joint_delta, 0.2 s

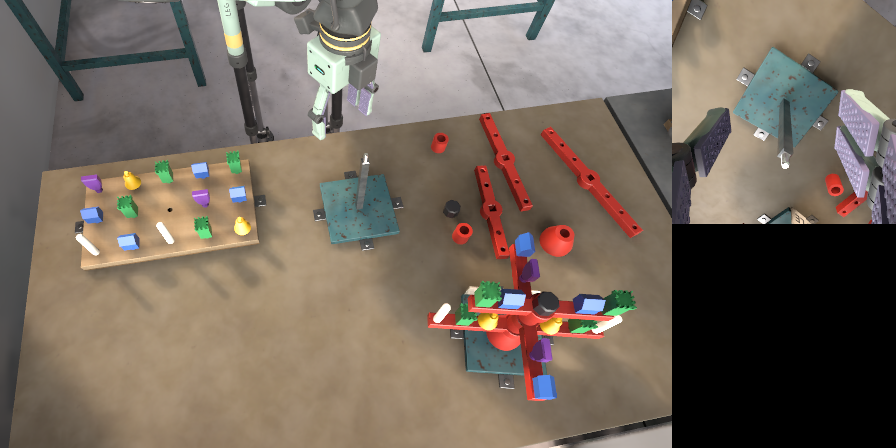R joints 48 119 -67 94 123 -108 21, 661 59 223, -1 -1 -100, -59 81 0, 73. Torso joints 584. Camera 1126 -23 776, -45 8 -89, 13 99 2

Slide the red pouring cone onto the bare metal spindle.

R484502491488492506487500
